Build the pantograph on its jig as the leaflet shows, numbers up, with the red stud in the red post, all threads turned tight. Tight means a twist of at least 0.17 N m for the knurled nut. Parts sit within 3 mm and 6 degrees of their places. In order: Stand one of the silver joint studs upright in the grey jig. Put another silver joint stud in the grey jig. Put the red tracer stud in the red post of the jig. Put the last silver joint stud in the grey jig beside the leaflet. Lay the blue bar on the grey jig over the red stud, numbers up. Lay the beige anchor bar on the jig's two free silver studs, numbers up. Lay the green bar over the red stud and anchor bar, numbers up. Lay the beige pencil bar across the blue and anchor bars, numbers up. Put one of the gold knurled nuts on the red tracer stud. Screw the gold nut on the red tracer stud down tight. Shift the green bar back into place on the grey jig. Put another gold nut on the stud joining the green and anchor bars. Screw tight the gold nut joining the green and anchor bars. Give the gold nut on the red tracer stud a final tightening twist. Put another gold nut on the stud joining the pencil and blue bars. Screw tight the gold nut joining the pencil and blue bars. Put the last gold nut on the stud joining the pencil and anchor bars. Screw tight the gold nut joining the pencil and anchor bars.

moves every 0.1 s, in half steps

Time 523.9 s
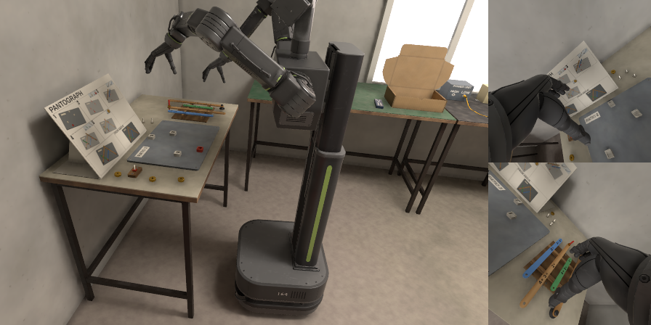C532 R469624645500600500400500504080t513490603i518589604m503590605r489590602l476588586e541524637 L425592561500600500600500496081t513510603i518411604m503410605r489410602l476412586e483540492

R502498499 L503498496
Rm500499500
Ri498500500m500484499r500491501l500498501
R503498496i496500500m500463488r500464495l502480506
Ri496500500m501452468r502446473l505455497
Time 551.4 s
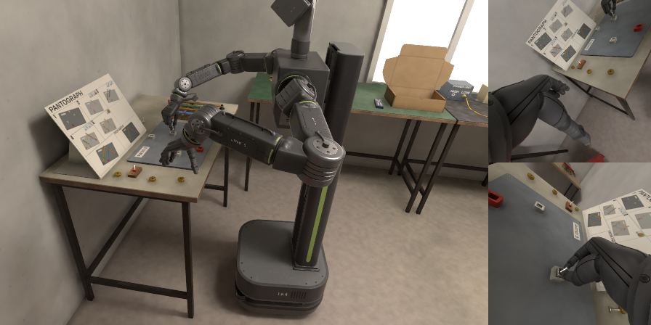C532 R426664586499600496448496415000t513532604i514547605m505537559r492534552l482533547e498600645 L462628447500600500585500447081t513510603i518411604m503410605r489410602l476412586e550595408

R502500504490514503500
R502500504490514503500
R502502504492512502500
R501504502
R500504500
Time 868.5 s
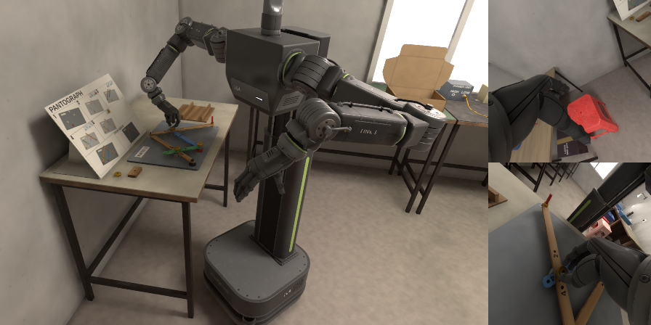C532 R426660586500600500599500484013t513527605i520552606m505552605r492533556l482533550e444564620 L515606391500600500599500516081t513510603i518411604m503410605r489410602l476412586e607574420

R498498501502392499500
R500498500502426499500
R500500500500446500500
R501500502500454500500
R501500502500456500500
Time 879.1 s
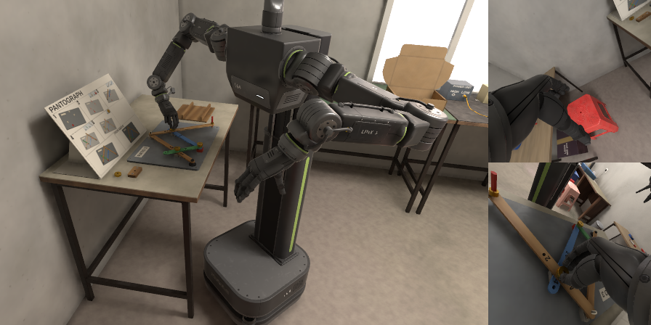C532 R426662586501600501558500418011t512527604i520551605m505550604r492533556l482533550e449560623 L515606391500600500599500516081t513510603i518411604m503410605r489410602l476412586e607574420

R498506505501660502500e598484542
R498504505500660500500
R500500504498644501500m500503503
R502496504498560501500t501500501
R501492502498464501500
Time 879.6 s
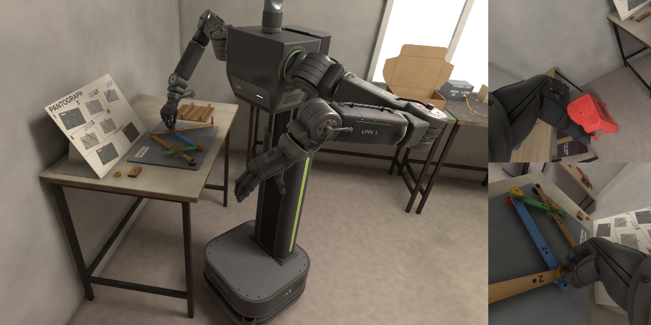C532 R426661586500600500465501406011t513527604i520551605m505552606r492533556l482533550e467557630 L516606391500600500599500516081t513510603i518411604m503410605r489410602l476412586e607574420

R498494501500392500500m500503502
R498496501499358498500t499500500m500502501
R499498503499346498500m500499499
R501498502499344498500m500498498
R501500502501342497500m500498498
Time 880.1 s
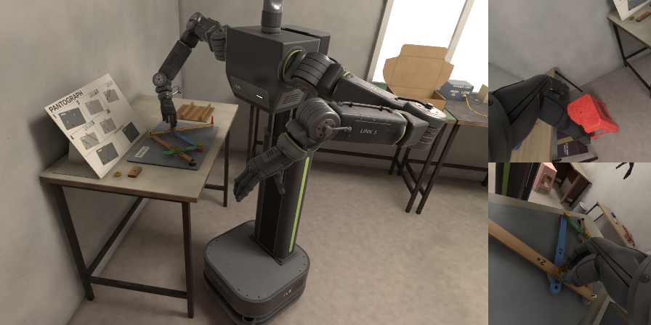C532 R426661586500600499551500414012t512527605i520551605m505553606r492533556l482533550e453560625 L515606391500600500599500516081t513510603i518411604m503410605r489410602l476412586e606574420

R501500502502342499500
R498500501502342499500
R498500501502342499500
R498504501502342499500
R498508501502358499500
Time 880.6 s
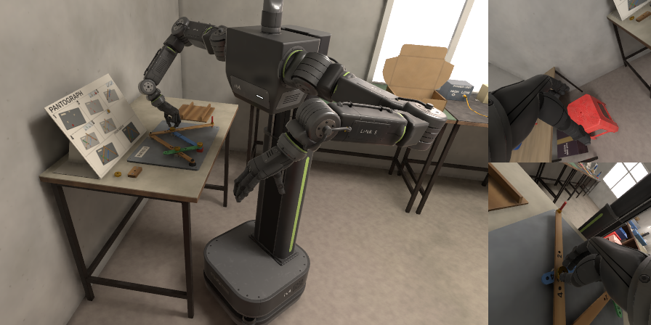C532 R426661586500600500600500497012t512527605i520551605m505552605r492533556l482533550e440564617 L515606391500600500599500516081t513510603i518411604m503410605r489410602l476412586e606574420

R500510500502440499500
R500510500500536500500
R500510500500608500500
R500508500500642500500t500499499
R498508501500654500500e545482532 Le500498500
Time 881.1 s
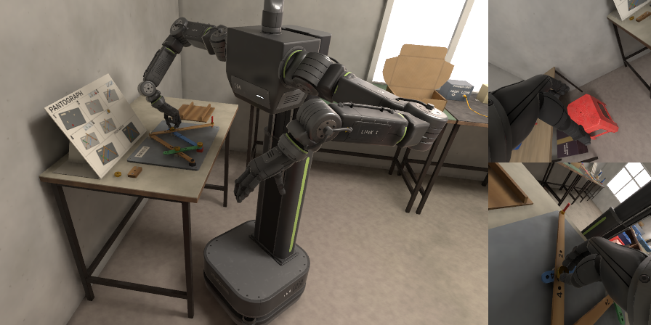C532 R426662586501600500600499493012t512527605i520551605m505551604r492533556l482533550e440564617 L515606391500600500599500516081t513510603i518411604m503410605r489410602l476412586e607574420

R498508501500656500500m500501502e555478538
R496506502500658500500e566478541
R497506504500658500500t501501500
R497508504502660499500m500503503e590480544
R498508505502660499500t501501501e601486543
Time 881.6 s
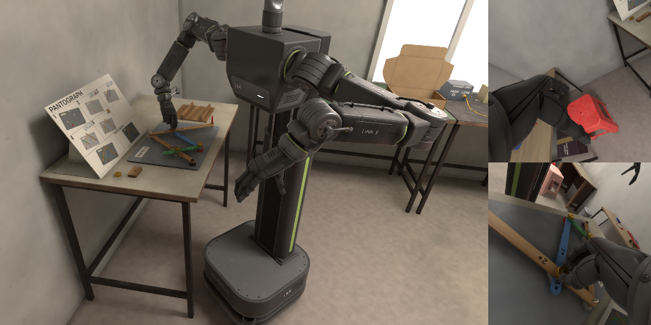C532 R426662586500600500549500413012t512526604i520551605m505550604r492533556l482533550e453559625 L516606391500600500599500516081t513510603i518411604m503410605r489410602l476412586e607574420

R498504505500660500500m500504503
R500502504500644500500
R500496504500560500500t500501500m500505503
R499494503500466500500
R499494503500392500500e443508483
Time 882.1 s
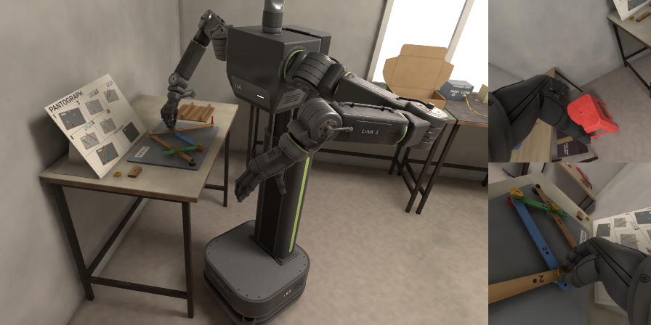C532 R426661586500600500473500404012t513527605i520551605m505552606r492533556l482533550e466557630 L516606391500600500599500516081t513510603i518411604m503410605r489410602l476412586e607574420

R498496501499358498500
R501498502499346498500m500499499
R501498502499344498500m500498498
R501500502499342498500m500498498
R500500500501342497500
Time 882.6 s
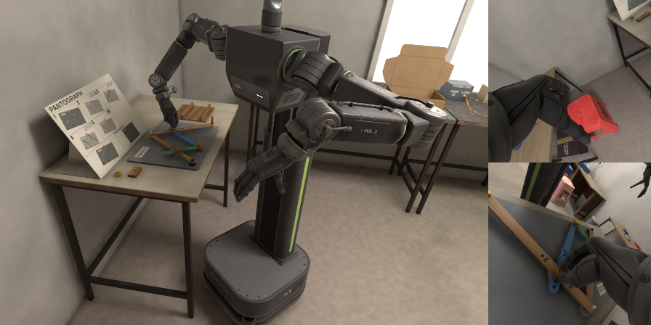C532 R426661586500600499569500428012t513528605i520551605m505552605r492533556l482533550e450561623 L515606391500600500599500516081t513510603i518411604m503410605r489410602l476412586e607573420

R500500500502342499500m500499500
R498500501502342499500
R498504501500342500500
R498508501502358499500
R500510500502442499500
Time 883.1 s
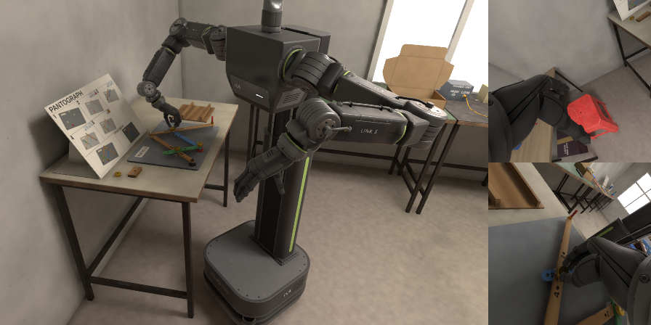C532 R426661586501600499596500528011t513528605i520551605m505552605r492533556l482533550e438565615 L515606391500600500599500516081t513510603i518411604m503410605r489410602l476412586e607573420

R500510500502536499500
R500510500501608502500
R500508500501642502500m500501501e535486526
R498508501501654502500e549484535 Le500504500
R498508501500658500500e559480541
